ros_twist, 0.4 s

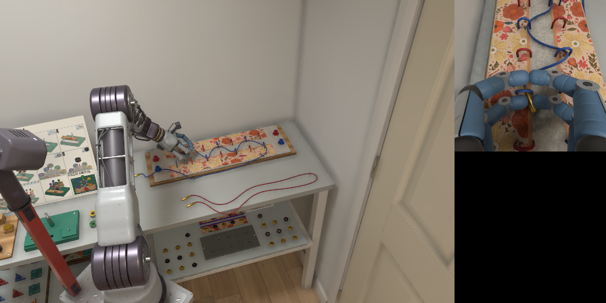R 907 244 35, 50 -50 -71, -70 -72 1, 0, tips 18 -8 130, 18 6 131, -18 10 131, -18 -11 131. Camera -12 -548 1082, 62 41 -66, 51 -86 -5

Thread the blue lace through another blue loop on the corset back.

twist: {linear: {x: -0.002, y: 0.004, z: 0.011}, angular: {x: 0.00, y: 0.00, z: 0.00}}
gripper: {position: 0.000}
thumb: {thumb_x: 0.000, thumb_y: 0.005, thumb_z: -0.002}
index: {index_x: 0.000, index_y: -0.002, index_z: -0.001}
middle: {middle_x: 0.000, middle_y: -0.001, middle_z: -0.002}
ring: {ring_x: 0.000, ring_y: 0.003, ring_z: 0.000}
